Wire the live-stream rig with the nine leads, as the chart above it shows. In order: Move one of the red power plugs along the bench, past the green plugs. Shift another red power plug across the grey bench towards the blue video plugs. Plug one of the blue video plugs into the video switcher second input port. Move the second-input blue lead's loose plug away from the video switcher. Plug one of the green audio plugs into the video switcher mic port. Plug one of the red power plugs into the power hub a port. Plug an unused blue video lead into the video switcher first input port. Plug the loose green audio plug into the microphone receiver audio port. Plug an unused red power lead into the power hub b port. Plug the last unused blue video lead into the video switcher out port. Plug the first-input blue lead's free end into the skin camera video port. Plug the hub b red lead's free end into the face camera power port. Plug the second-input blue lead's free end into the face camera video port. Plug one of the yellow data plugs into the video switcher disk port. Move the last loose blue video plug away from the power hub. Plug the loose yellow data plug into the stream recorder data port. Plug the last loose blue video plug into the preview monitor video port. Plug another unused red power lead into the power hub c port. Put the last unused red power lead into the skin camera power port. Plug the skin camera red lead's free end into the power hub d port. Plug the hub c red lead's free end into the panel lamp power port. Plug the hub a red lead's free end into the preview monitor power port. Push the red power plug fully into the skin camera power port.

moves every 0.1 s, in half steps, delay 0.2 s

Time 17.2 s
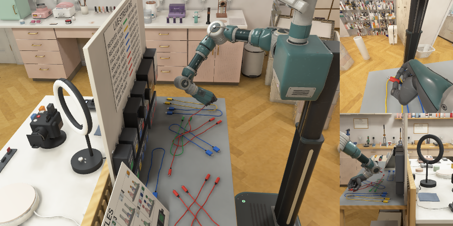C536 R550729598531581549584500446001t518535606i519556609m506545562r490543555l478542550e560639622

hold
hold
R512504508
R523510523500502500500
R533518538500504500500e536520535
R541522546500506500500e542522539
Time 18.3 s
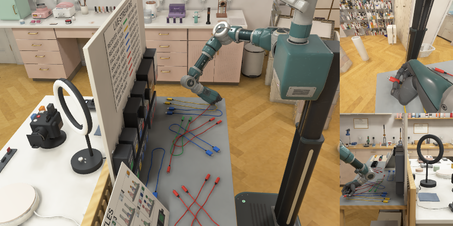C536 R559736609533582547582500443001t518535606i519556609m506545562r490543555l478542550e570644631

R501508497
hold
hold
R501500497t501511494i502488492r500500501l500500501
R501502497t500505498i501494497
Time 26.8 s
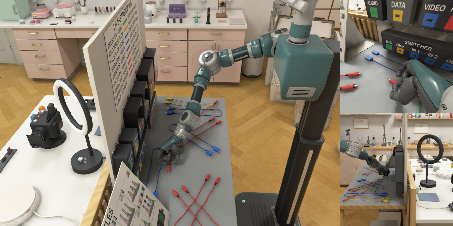C536 R494738480504585447400500492011t517528607i518566608m506543574r490541566l479539559e546662577

hold
R502506499
hold
Rr500499500
Rt499499500
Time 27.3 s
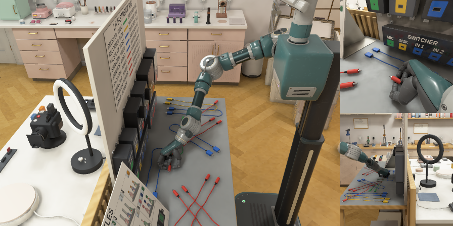C536 R494742479504584446400500493010t518529606i518565608m506543574r490541566l479539559e547666575

R502502499497500499500t499504500i500495500
R503498501491500499500t500504500
R503496501489500500500
Rt500503500i500495500
R503498501497500499500i501495500
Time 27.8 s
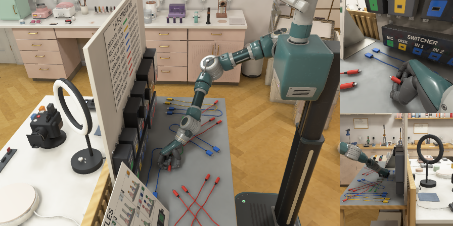C536 R494742479504584445400500493008t517530606i518563608m506543574r490540566l479539559e548667576

Rt500502500i501495500
Rt501502498i501496497
Rt502515492i503485491m500500498r500501498l500501498
Rt503525484i505477482m500500497r500500497l501500497
Rt504526483i506476482m500500497
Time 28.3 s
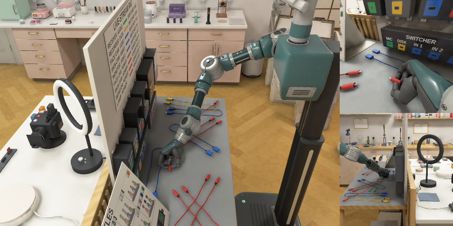C536 R494742479504581442400500493002t518533606i519557608m506543574r490540566l479539559e549667578

Rt503523486i505479485m500500497r500500497l501501498e505510502
R501498497t502519489i504482488m500500497r500500497l501501498
R501494497t502515492i503486491m500500497l500500498
R501490497t502513492i503487491m500500497r500500497l500500498
R508480499m500500497l500500498
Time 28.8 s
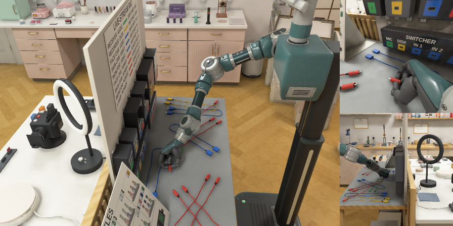C536 R494741479504581442400500493001t517535606i518557609m506544570r490540562l479540556e549669578

R518464497m500500497r500501497l500501498
R533456501500496500500m500500497l500501498
R551458509500486500500
R565470521500478500500t501514492i503486490m500501498r499501498l500501499e509488557
R570486527500470500500t502517490i504483488l500501499e514494559
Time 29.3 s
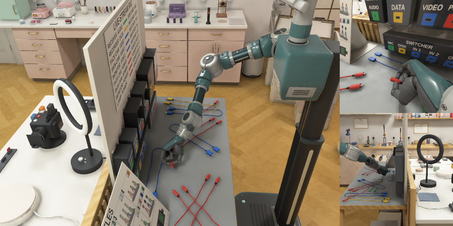C536 R498735479505581442400500492000t518535606i518556608m507544565r491541558l479541552e548665582

R570500532500466500500t502520488i504481486r499501499e511484552
R569504530500466500500t503522485i505479483r500502499e508478546
R563518526500470500500t504525483i506477481e514496538
R550536516500480500500e520524522
R534544508499490498500t503522486i505479484m500501499e521538509
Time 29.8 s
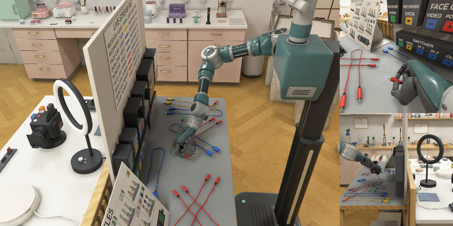C536 R516731487519581445406499467001t517535606i519556608m507545563r490542556l478542551e551662596

R520542500t502518489i504482487m500501498r500501499l500501499e520540500
R510532498500498500500t502514492i503485490e516534498
R506516498t502512493i503487491l500500499e508518499
Rt502514492i503485491l500499500e502504499
hold
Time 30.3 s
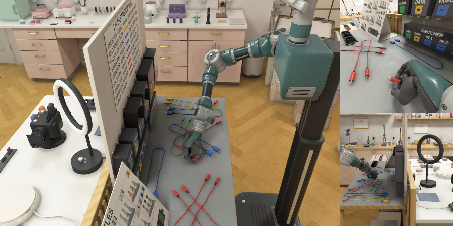C536 R524741490525581447410499457001t517535606i519557608m506546562r490544555l478543550e556670599

Rm500500501
hold
hold
hold
hold
hold
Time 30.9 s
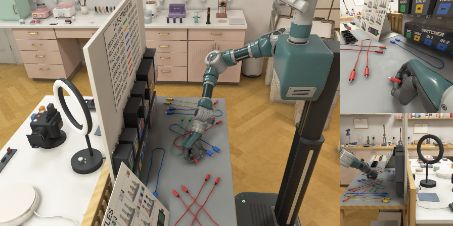C536 R524741490525581447410499457001t517535606i518556609m506546562r490544555l478542550e557671599

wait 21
Rt502513493i503486491m500499501r500499501l500500501
Rt501507496i502493495m500498504r500497503l501499503
Rt500499501i500503498m500500507r500497508l501498507
Rt500495501i499508499m500499509r500499507l501498505
Rt500494501i498509500m500500506r500499505l500499504
Rt500495500m500499505r500500502l500500503
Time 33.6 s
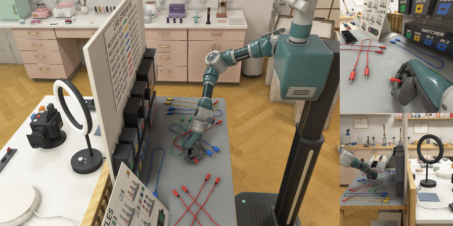C536 R524741490525581447410499457002t517534606i519558608m507544567r490541560l479540555e557671599

Ri499502500r500500502l500500504
Rr500500502l500500504
Ri500499500r500500502l500500505
Rt500501500
R501490497
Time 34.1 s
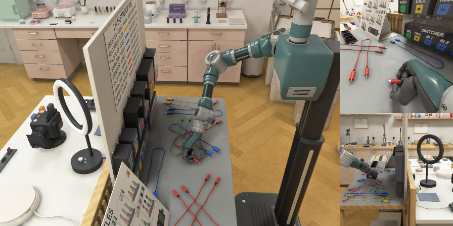C536 R524741490524581447410499457011t517529607i517566608m507543574r490541565l479539559e557671599

R501468497l500500501
R501442497
R506420498l500500499
R510408498l500500498
R512408497
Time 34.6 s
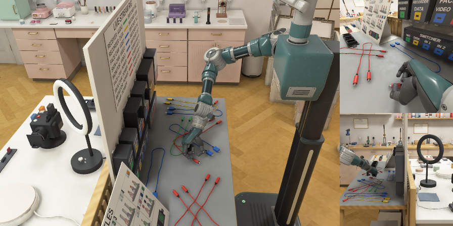C536 R524732490525581447410499457009t517530607i517565608m507543574r490541566l479539562e555667601

R511414495l500500498
R509426496
R507444497
R506470498
hold
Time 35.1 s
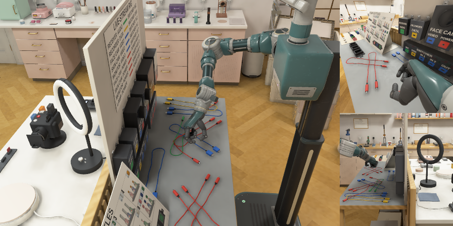C536 R526710490525581447410499457009t517530607i517565608m507543574r490541566l478539560e552654605

hold
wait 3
R503502497
hold
hold
hold
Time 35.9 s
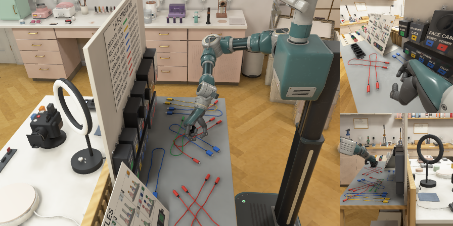C536 R526708490525581447410499457009t517530607i517565608m507543574r490541566l478539560e552651606

B500502500
B500508500
B500519500
R501500493 B500531500
B500542501
B500550501
